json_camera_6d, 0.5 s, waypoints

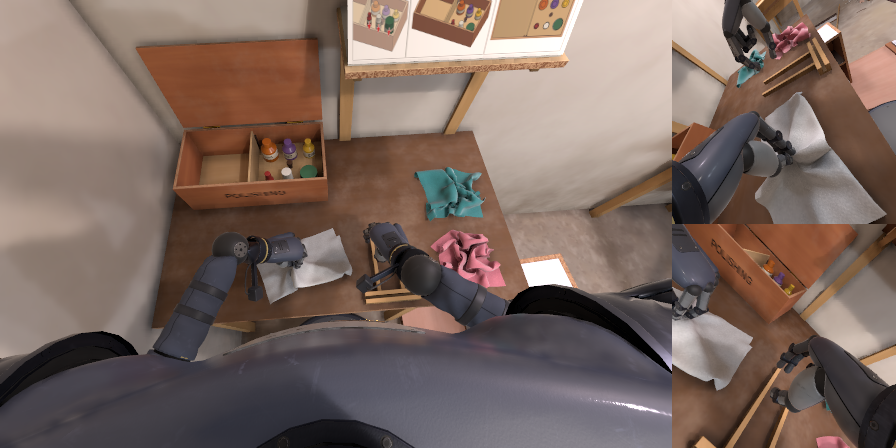R 98 60 713, -5 30 95, -32 -91 27, 30, tips 15 24 125, 24 69 125, 6 69 125, -10 41 66, -21 39 59. L -111 108 760, 2 40 91, -93 34 -13, 0, tips 13 -40 125, 24 -47 125, 7 -50 126, -10 -41 57, -22 -41 51. Base. Head -6 66. Camera 781, 0 -41 -91
{"right": {"position": [0.098, 0.060, 0.713], "rotation": [-0.947, 0.290, -0.140, -0.318, -0.909, 0.271], "gripper": 0.030, "thumb": [0.015, 0.024, 0.125], "index": [0.024, 0.069, 0.125], "middle": [0.006, 0.069, 0.125], "ring": [-0.010, 0.041, 0.066], "little": [-0.021, 0.039, 0.059]}, "left": {"position": [-0.111, 0.108, 0.760], "rotation": [0.361, 0.850, -0.384, -0.932, 0.340, -0.125], "gripper": 0.000, "thumb": [0.013, -0.040, 0.125], "index": [0.024, -0.047, 0.125], "middle": [0.007, -0.050, 0.126], "ring": [-0.010, -0.041, 0.057], "little": [-0.022, -0.041, 0.051]}, "base": [0.000, 0.000, 0.000], "head": [-0.100, 1.149]}

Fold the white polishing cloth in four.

{"right": {"position": [0.099, 0.060, 0.713], "rotation": [-0.950, 0.283, -0.130, -0.309, -0.909, 0.281], "gripper": 0.031, "thumb": [0.015, 0.023, 0.124], "index": [0.023, 0.070, 0.126], "middle": [0.006, 0.069, 0.125], "ring": [-0.010, 0.041, 0.065], "little": [-0.021, 0.039, 0.059]}, "left": {"position": [-0.111, 0.095, 0.735], "rotation": [0.363, 0.847, -0.387, -0.931, 0.340, -0.130], "gripper": 0.000, "thumb": [0.022, -0.086, 0.095], "index": [0.016, -0.026, 0.113], "middle": [0.003, -0.025, 0.110], "ring": [-0.010, -0.042, 0.056], "little": [-0.021, -0.041, 0.051]}, "base": [0.000, 0.000, 0.000], "head": [-0.100, 1.149]}
